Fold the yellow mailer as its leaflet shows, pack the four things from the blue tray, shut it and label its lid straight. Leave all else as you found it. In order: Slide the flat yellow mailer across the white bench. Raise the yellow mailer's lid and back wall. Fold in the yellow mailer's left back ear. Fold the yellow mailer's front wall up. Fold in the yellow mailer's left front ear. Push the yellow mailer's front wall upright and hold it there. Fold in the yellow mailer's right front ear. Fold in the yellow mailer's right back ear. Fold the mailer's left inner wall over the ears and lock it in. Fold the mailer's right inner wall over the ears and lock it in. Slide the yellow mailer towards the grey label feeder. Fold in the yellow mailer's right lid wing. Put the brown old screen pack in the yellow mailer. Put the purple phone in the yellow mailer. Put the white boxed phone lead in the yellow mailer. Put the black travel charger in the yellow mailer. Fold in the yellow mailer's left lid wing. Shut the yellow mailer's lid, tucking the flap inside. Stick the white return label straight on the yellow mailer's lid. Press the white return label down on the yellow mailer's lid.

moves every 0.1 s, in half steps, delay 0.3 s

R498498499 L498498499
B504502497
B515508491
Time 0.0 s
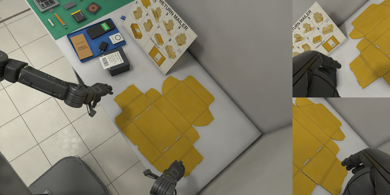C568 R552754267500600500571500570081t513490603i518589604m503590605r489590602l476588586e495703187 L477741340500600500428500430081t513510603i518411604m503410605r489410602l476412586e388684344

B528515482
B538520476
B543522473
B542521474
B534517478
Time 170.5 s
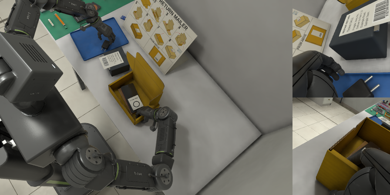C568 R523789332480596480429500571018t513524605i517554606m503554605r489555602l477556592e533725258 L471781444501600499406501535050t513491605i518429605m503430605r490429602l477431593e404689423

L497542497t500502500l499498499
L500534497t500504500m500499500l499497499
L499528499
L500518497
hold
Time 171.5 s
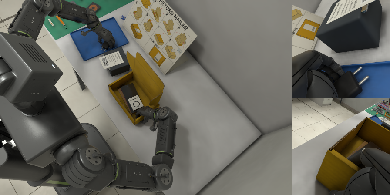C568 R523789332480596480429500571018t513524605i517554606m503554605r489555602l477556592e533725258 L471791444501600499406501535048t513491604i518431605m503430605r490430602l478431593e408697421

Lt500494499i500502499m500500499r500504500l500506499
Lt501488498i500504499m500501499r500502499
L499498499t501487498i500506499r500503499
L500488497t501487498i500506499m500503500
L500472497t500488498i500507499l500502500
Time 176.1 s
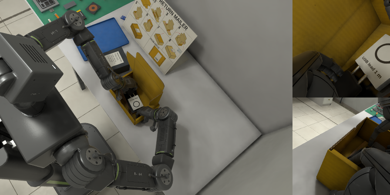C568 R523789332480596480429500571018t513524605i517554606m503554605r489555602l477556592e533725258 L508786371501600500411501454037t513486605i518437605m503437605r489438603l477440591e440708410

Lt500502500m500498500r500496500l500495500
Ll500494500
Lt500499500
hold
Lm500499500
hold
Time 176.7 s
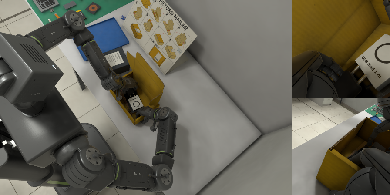C568 R523789332480596480429500571018t513524605i517554606m503554605r489555602l477556592e534725258 L508786371501600500411501454044t513490605i518433605m503433605r489433603l477434591e440708410

hold
hold
L497498500
L496498502
hold
L497500500
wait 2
R497498500499504499500t500502499i500498499r500498500l500498500 L497456500e500474511
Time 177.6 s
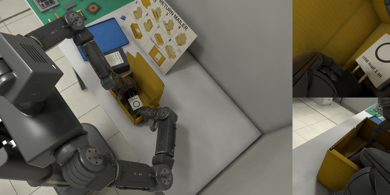C568 R523789332480596480429500571018t513524605i517554606m503554605r489555602l477556592e533725258 L507786372501600500411501454044t513489605i518433605m503433605r489433603l477431591e439708410

R496498499497506497500t501508498i500495499m500499500r500495500l500496500 L494414500500502497500t500503500i500497500m500497500r500497500l500497500e494450524
R494500500496508496500t500504500i500496500m500496500r500496500l500496500 L487380507491508489500t500505500i500495500m500495500r500495500l500495500e463430542
R494500500496508496500t500506499i500497500m500499500r500496500l500496500 L479372519481514482500e424424554
R493500502496510496500t501513495i500493497m500497498 L466380542472520474500e380426557
R493500502496510496500t503524488i500488494m500495497 L455390565470522471500l500499500
R493500502496510496500t503525487i500487494m500494497 L443404584468524470500
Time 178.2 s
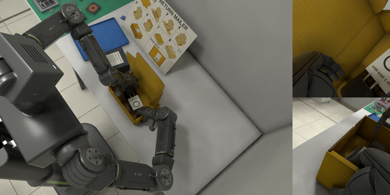C568 R523789332481596480432502573010t513529604i517551605m503552605r489551602l477553592e534725257 L507774372504600498410502456050t513492605i518429605m503429605r489429603l477427591e438702414

R493500502496510496500t503524488i499486494m500495498r500498500l500498500 L436414594467526468500
R494504500i498485494r501494498 L435420598467526468500
R497508500t503524488m500494498l500498500 L442424599467524468500
R499512499 L466432594468520470500
R500516497t504525487m501495499 L494440591474514470500e494400497
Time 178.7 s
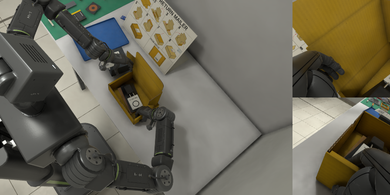C568 R522790332482596478437506577004t513533603i518549604m503550603r489549603l477550592e534725256 L498754385520595476405512470053t513494605i518428605m503428605r489428603l477426591e409688423

R500518497 L515448589477512475500e530416501
R500518497 L543458588479516491500e572432502
L567470583478524509500e617448501
L591494570478530526500e656472496
L603520551480530533500e671512488
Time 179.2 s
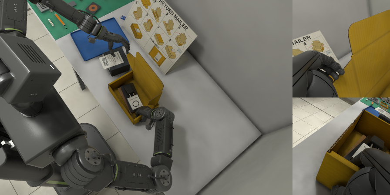C568 R522790332482596478437506578004t513532603i516548604m504549603r490548602l477548592e533725257 L494741403533583455406526478053t513494605i518428605m503428605r489428603l477426591e396672422

L592556516481530537500e661554482
L572586485480528536500e637586475
Re494506500 L547592468485520527500e597592476
L530584465e556578482
L516556474e525556491
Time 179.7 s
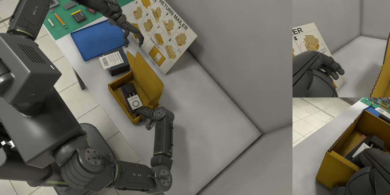C568 R522790333483596478437506577004t514532603i516548604m504548603r490548602l477548592e533725257 L510744413509579439400508495053t513494605i518428605m503428605r489428603l477426591e424668422

L508530486
hold
hold
hold
hold
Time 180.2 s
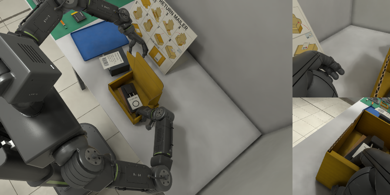C568 R522790333483596478437506577004t514532603i516548604m504548603r490548602l477548592e533725257 L515756408497575434400498502053t513494605i518428605m503428605r489428603l477426591e436682418

hold
hold
L503500500
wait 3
L493500496
L483500489500500497500t500501500i500499500m500499500r500498500l501501501
L467500477498494493500e444502518
L454500464497486489500t500502500i500497500m500498500r500497500l500499500e416510525
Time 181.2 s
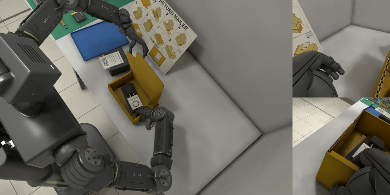C568 R522790333483596478437506577004t514532603i516548604m504548603r490548602l477548592e533725257 L515757408498576435400498501053t513494605i518428605m503428605r489428603l477426591e437683418

L451504453491476489500t500502500l500498499e403520524
L458506446486468489500t500504500m500497500l500497499e407526517
L473508444480464492500t502505500i500498500r500498500l500497499
L487510444474462495500t503505500
L503510450473462499500t504504500
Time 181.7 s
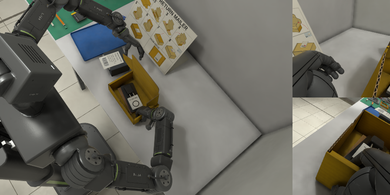C568 R522790333483596478437506577004t514532603i516548604m504548603r490548602l477548592e533725257 L509757404505575434400503495056t511494605i518425605m503426605r489425603l477425592e425683422

L512510456473466499500t504500500i500502500m501502500r500502500l500501501
L516508466477472501500t503495500i500503500
L516506471482478499500t503487500i499506500m500503500r500505500l500504501
L516504477487484499500t502478498i499511500m500506500
L515504478493486499500t502477497i500512499m500508499r500505500l500504500
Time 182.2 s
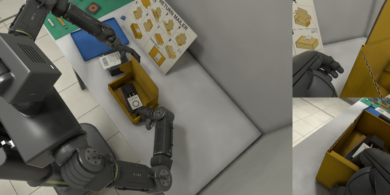C568 R522790333483596478437506578004t514532603i516548604m504548603r490548602l477548592e533725257 L508758393526562426405503469060t511497604i518425605m503425605r489424603l477423591e413692422

L515504481496488499500t501479496i500512499m500510499
L514504485497490500500t499506501i500499500m500501501
L512504487499490499500t499510501i500499500m500500501r500503500l500503500
L511504486499492499500t500509501i501501500m500501500r500505500l500505500
L512504487500492500500t501506501m500503500
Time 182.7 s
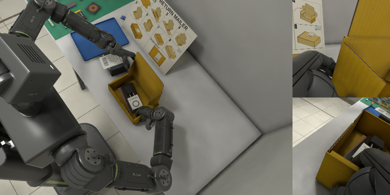C568 R522790333483596478437506578004t514532603i516548604m504548603r490548602l477548592e533725257 L510759389534557425409501459031t513478603i517435605m504434604r489430603l477429592e412697421

L511504488500492500500
L511504491500492500500t502498500m500499500r500505499l500505500
L511502491500492500500t502491499i499503500m500501500
L510502493500492500500m500501500r500504500
L511502494t501493499i500503500m500502500r500503500l500502500
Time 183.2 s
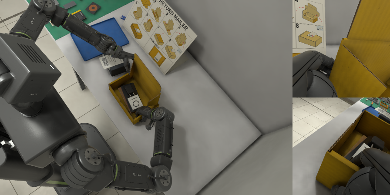C568 R522790333482596478437506578004t514532603i516548604m504548603r490548602l477548592e533725257 L513760387539556427412501453039t511488605i518436605m504436605r489435603l477434592e411701420

L510502495500494500500t501495500i500503500m500503500r500503500l500503500
L510500495500494500500t500495500i500503500r500503500l500503500
L507500496500494500500t500495500i500503500m500503500l500503500
L507500496500494500500t500493499i500504500m500503500r500503500l500503500
L508500497500494500500t500492498i500505499m500504499r500504500l500503500
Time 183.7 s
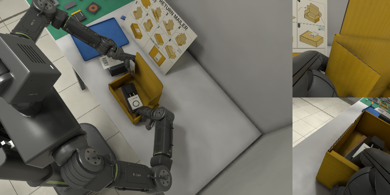C568 R522790333482596478437506578004t514532603i516548604m504548603r490548602l477548592e533725257 L514760386542556429414501450028t513480604i518440605m504438605r489441602l477439592e411703419

L508500497500494500500t501492498i500506499m500504499l500503500
L508500497500494500500t500492498i500506499l500503500
L506500497500494500500t500491498i500505499m500503500r501503499
Lt500491498i500506499m500503500r501503499l500502500
Lt500491497i500506498m500503499l500502500
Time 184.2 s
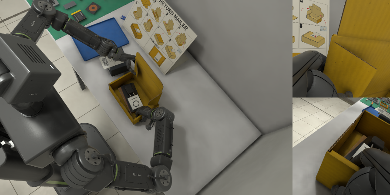C568 R522790333482596478437506578004t514532603i516548604m504548603r490547602l477548592e533725257 L516760386545556431416501446017t513474603i517445605m504443604r489445602l477444592e411705419

Lt500490497i500507498m500504499r500503499l500502500
Lt501490496i500507498l500502500
Lt501490497i500507499m500503500
Lt501489496i500508498m500503499r500502500l500502500
Lm500504499
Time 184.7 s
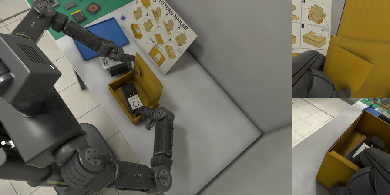C568 R522790333482596478437506578004t514532603i516548604m504548603r490548602l477548592e533725257 L516760386547556432417501444007t514467602i517449604m504447604r490448601l477447592e410707418

Lt501486494i500510497m500505499r500503499l500502500
Lt501484493i500511496r500504499
R497514497499498501500t502523489i501488496r500497499 L499500501m500505498
R497512497502496504500t502520491i501490497m500497499 L496500502t501489496i499507498m500503499r500502500
R496510499504496504500t501515494i501493498m500499500r500498499 L493500504t500496499i499502500m500501500r501500500l501500500
R494508497506494506500t500510496i500495498 L490500505t500499500i500499500m500499500r500499500l500499500
R493506499506494506500t500504499i500498499m500499500r500499500 L489500506t500501500m500499500r500499500l500499500
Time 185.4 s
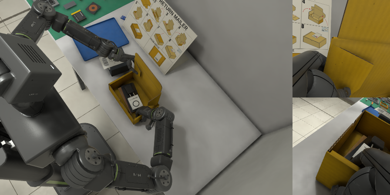C568 R522790333482596478437506577004t514532603i516548604m504548603r490548602l477548592e533725257 L516760386547556432417501444004t513467603i518451604m503450604r489450601l476450592e410707418

R491502497506494506500t499500500i499500500m500501500r500501500l500501500 L486500509t500498499i500501499m500501499r500501499l499501500
R490496496506498503500t500499500i499501500r500502500l500502500 L481500517t500498499i500501500m500501500r500500499l499500500
R490488493506500497500 L472500526t499500499i500499500m500498500r500498500l500498500
R491482492507504493500i500501500m500501500r500502500l500502500 L466498536t499508500i500492500m500491500r500491500l499490500
R490472490510504490500t501498500i500503500m500503500r500503500l500503500 L459498544t498504500i500497500m500496500r500497501l500494500
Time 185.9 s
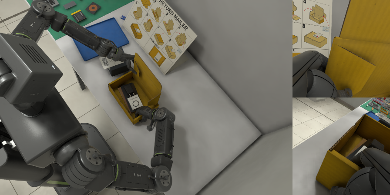C568 R521790333480596481434501575006t514530603i517549604m504549604r489548602l477548592e533726256 L515760387547556432417501444009t514470604i518449605m503448605r489448602l477449592e409706418

R485446486515506484500t500494500i501506500m500507500r500508500l500507500 L448498555t499509500i500492500m500494500r500494500l500492500
R484418482519506477500t499495501m500505501r500506500l500507500e514458436 L441494565503500497500t499502500i500501500m500502500r500502501l501505500
R494392478517504483500t499490501i501509501m500509501r500509500l500509500e521444437 L446462559514500494500t500501501i500499500m500504500r500504500
R512382473511502488500t499490501i501508501m499508501r500509500l500510500 L456426546528498488500t500501501i500499500
R551402466506502497500 L468398533538498483500i500498500m500504500r500505500l500506500
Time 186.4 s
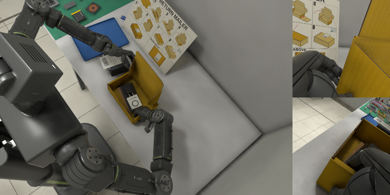C568 R520786332485598487435500576014t514527603i516553605m504553604r489553602l477553592e533724251 L509760394547556432417501444023t513477604i518442605m503442605r489443602l476441592e403703419

R589434461506502503500 L477384525543496480500m500504500r500505500
R617474470510504510500 L489380512545496479500m500504500r500505500
R631504484517506514500 L503380497546496480500m500504500r500505500
R632526512520508516500 L523390475546498480500m500504500r500503500
R625540536523510516500 L544402456546498480500t501491499i500503500m500501500r500498500l500497500e526494508
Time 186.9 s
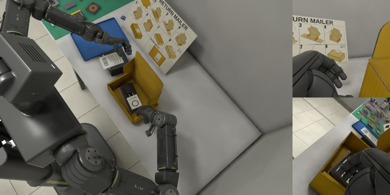C568 R527766326492600496437498578035t512516604i518563606m503563605r489564602l477566592e537712239 L500744404553564445419520445023t512480605i518440605m503448605r489449602l477450592e388692420

R613550561525510518500 L561412442545498479500t502480494i499509498m500503498r500498500l500498500e551504513
R594556578525510518500 L570422432545498479500t500495500i500504500m500502500r500501500l500501500e571512515
R548554595525510518500 L573426426546496478500t499499501i500503501e589516513
R499548609523510516500 L573430423546496478500i500501501
R455542614519508512500 L576442417546496478500t500498501i500504500
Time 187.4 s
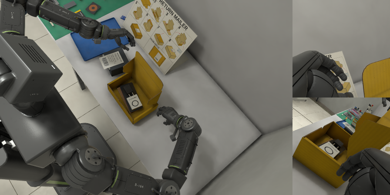C568 R550771330481598509442482580036t512515604i518563606m503563605r489564602l477566592e537717247 L506726400562571466424544452011t513471603i518444605m503452604r489451602l477449592e390690420

R431534616514506508500 L577458413545496479500i500506500
R417530614 L577484407545498479500e628542484
R412526610 L574506407545498479500t500496499i500502499m500501500e627550471
R418520590 L564518418545498479500t500499500i500502500m500500501e609550466
R428512567 L549520434542496479500
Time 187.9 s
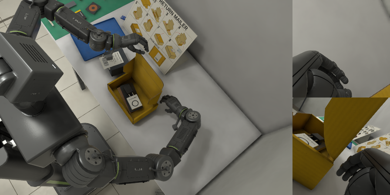C568 R551780351471593524450464579036t512515604i518563606m503563605r489564602l477566592e534725269 L522713386573568490433567469005t513469605i518449605m503454605r489453602l477451592e409694422

R452504539 L529516455531498485500m500499500
L513508474520498491500i500501500
hold
hold
R497498500
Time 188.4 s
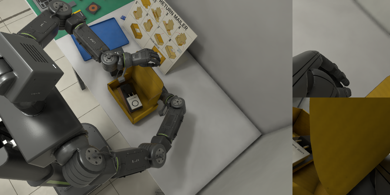C568 R537784368471592526451463579036t512515604i518563606m503563605r489564602l477566592e528729279 L534715372581558509443581489002t513467605i518453606m503454606r489453602l477451592e429703416

hold
hold
hold
L496498499
L494498497
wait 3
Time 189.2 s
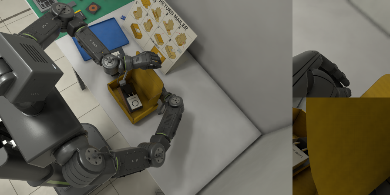C568 R536784369471592526451463579036t512515604i518563606m503563605r489564602l477566592e528729279 L535716371582556512444583492002t513468605i518453606m503453605r489453602l477451592e431704416

L499498499
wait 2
R491498497 L501504501
R487498496 L503512506
L506518508
L502520507500498497500
L486514495501498490500
L466508481502500480500
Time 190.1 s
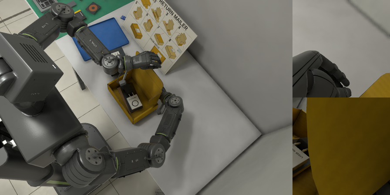C568 R535784369471592526451463579036t512515604i518563606m503563605r489564602l477566592e528730279 L535716371582556512444583492002t513468605i518453606m503453605r489453602l477451592e430705416

R496498499500500500500 L450506469505500472500e473542488
Rt501499500 L444508463505500466500t500501500e471548484
L442514462505500463500e473552480
Re504494504 L442520462506500462500e474554475
L445528462506500462500t499505501e477554472
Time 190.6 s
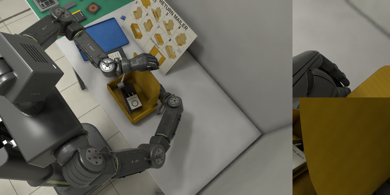C568 R534784369471592526451462578036t512515604i518563606m503563605r489564602l477566592e528730278 L531719369587547513453588493000t513466604i518453606m503453605r489453602l477451592e426712414

L447534463506500462500t499508502
L452544466506502464500t499510502e478556465
Rt499500500 L457554470505502469500t499513503e473560461
L465562475504500476500t498516504e472560457
L473566480502500483500t498517504e471558456
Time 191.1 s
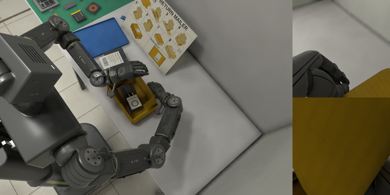C568 R534783368471592526451462578037t513514604i518563606m503563605r489564602l477566592e528729279 L521721363595526515475597496000t513460602i518452606m503453605r489453602l477451592e422720410

L478566485t498514503e471550458
L484562488501500496500e472542463
L488546492500500500500e481528474
Lt499504500e490516485
L499514499t499502500
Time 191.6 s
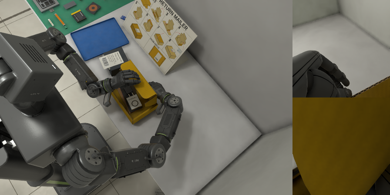C568 R534784369471592526451462579037t512514604i518563606m503563605r489564602l477566592e528729279 L514731358598511515490599498005t513471605i518453606m503453605r489453602l477451592e416731402

Lt499501500
Lt499501500
Lt499500500
L499502501500502503500t500503500i500498500m500498500r500497500l500498500
L500500506493504513500
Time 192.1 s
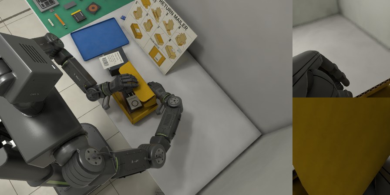C568 R534784369471592526451462579037t512514604i518563606m503563605r489564602l477566592e528729278 L513737357598511515490599498007t512472605i518453606m503453605r489453602l477451592e414734399

L503500511485506524500t500504500i500498500m500498500l500498499
L503502517478508535500t499506500i500497500m500497500r500497500l500497500
L505502518476508537500t499506500m500498500r500498500
L506500517474508539500t498509500i500495500m500496500r500496500l500495500
L507500515474506539500i500498500m500498500r500498500l500498500
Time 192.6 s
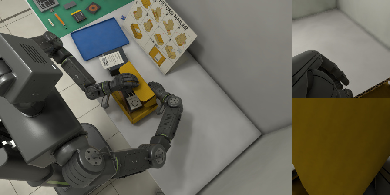C568 R534784369471592526451462579037t512514604i518563606m503563605r489564602l477566592e529729278 L513737358597519512482598494007t514471605i518451606m503451605r489450602l477449592e413733400

L507498513474504536500t497514500i500495500m500495500r500495500l500495500
L510498510474502536500i500497500m500497500r500497500l500497500
L510498510475502535500t496517500i500495500m500494500r500495500l500495500e513474521
L512498508475500535500t496516501m500496500
L512498508475500535500t495518501i500495500m500495500r500495500l500495500
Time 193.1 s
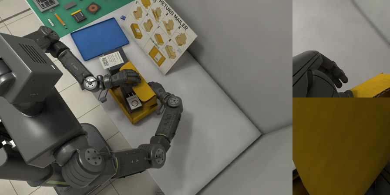C568 R534784369471592526451462579037t512514604i518563606m503563605r489564602l477566592e528729278 L515738361589545503457588478016t515474603i518446605m503446605r489445602l477443592e410729404

L512498508475500535500t495517501i500495500m500496500r500495500l500496500
L513498510475500535500t495517501i500495500m500495500r500495500l500495500
L512500508474500536500t495516500i500495500m500495500r500495500l500495500
L512504508473500538500
L510508507473500538500t496511499i500496500m500496500r500495500l500496500e532460522
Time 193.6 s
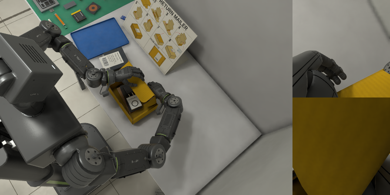C568 R534784369471592526451462579037t512514604i518563606m503563605r489564602l477566592e528729279 L517738362576564493438570465036t514487603i518438606m503439605r489438602l477437592e412724408

L509510505471500539500t497506500i500497500
L509510505471500539500t497505500i500496500m500496500r500496500l500496500
L509510505471500539500t498501500i500497500
L509512505471500539500i500496500m500496500r500496500l500498500
L507512504471502539500t499498500l500497500
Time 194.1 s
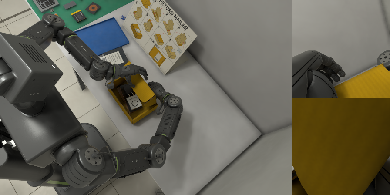C568 R534784369471592526451462579037t512514604i518563606m503563605r489564602l477566592e528729278 L519740364556580477422541453057t511502604i518432606m503432605r489431602l477429592e419716413

L506514503473502538500t500497500
L493518493484500523500t500496500
L478524482497500506500t500495500e496506499
L465530473507500493500t500495500
L461534469511500486500t501495500
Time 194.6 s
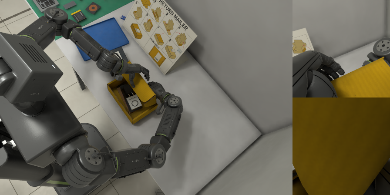C568 R534784369471592526451462579037t512514604i518563606m503563605r489564602l477566592e529729278 L519742364536585462415513448060t511500604i518428606m503428605r489427602l477425592e423711415

L462540470514500480500
L464544471518500475500t500497501l499499500
L465548473520500473500
L467550474522500471500t500497501
L472554477520500470500l500501500
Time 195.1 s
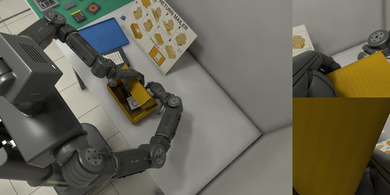C568 R534784369471592526451462579037t512514604i518563606m503563605r489564602l477566592e529729278 L514748360540585466416519449055t512495604i518428606m503428605r489427602l477425592e420715413

L475556479519500471500e459550464
L478558482518500475500t500498500e467544466
L481558482514500480500m501500500e471538467
L481558482507500490500t500497500i500501500m500501500l500505500e478530474
L484550485500500500500t500492500i500504500m500502500l500506500
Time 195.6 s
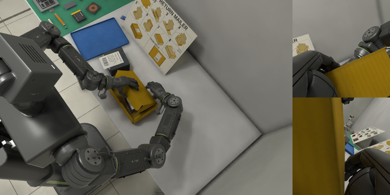C568 R534784369471592526451462579037t512514604i518563606m503563605r489564602l477566592e529729278 L508758356556580478422541453054t513494605i518428606m503427605r489427602l477425592e412725407

L488536489496500504500t501491500i500503500
Lt501490500l500501500
Li500502500r500501500l500501500
hold
Lt501492500i500501500
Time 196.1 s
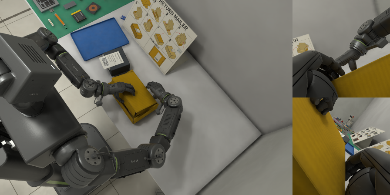C568 R534784369471592526451462579037t512514604i518563606m503563605r489564602l477566592e528729279 L505767354559578481424546454054t512495605i518431606m504428605r490426602l477429591e408731403

Lt501494500i500499500r499501501l500502501
Ri500501499 L500504497t501496500m499501500
L494508494496500504500t500499500r500501500l500501500
L490514493494500506500t499500500m500499500r500499500l500499499
L487520490494500506500t500499500i500499500m500498500r500498500l500498499
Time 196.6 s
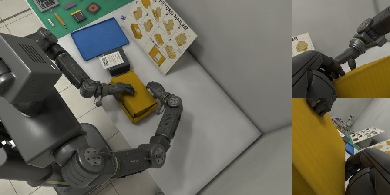C568 R534784369471592526451462579037t512514604i518563605m503563605r489564602l477566592e528729279 L505767353559578480424546454054t513495605i518431606m504427605r490426602l477429592e407731403

L486524489m500499500r500499500l500499500
Ri500500501 L484526488t500501500i500498500m500499500r500499500l500499500
L486528489t500505500i500495500m500496500r500496500l500496500
L487530490i500492500m500495500r499496501l500492498
L490532493t500502500i500493500m500496500l500494499
